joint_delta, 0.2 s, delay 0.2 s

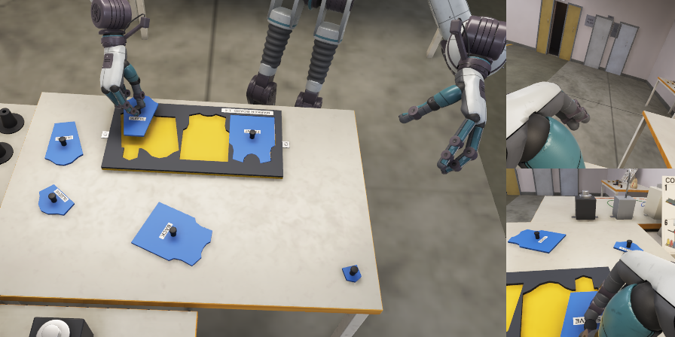R joints 86 69 -99 110 47 -24 75, 653 -264 61, 1 47 -88, 100 -2 0, 3, tips 21 41 153, 24 74 155, 9 55 79. L joints 20 39 22 125 39 -72 66, 650 457 316, 57 -48 -66, -71 -70 -10, 119, tips 21 13 152, 30 -130 154, 6 -130 154. Torso joints 523. Camera 1408 330 1089, -56 -18 -81, -39 92 7

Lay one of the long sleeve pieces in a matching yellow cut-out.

R514478489474537493468497t501508498i501492498m500500500
